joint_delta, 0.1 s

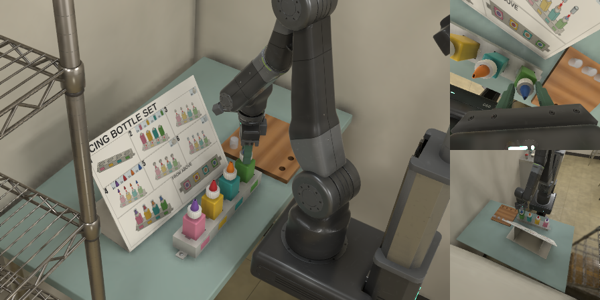R joints 15 26 120 0 34 133, 336 -141 126, 0 0 -100, 53 -85 0, 44. Torso joints 487. Base. Camera -210 1024 1242, 35 -67 -65, -86 -51 6

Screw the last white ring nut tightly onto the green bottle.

R501501499500500244500 B500500500
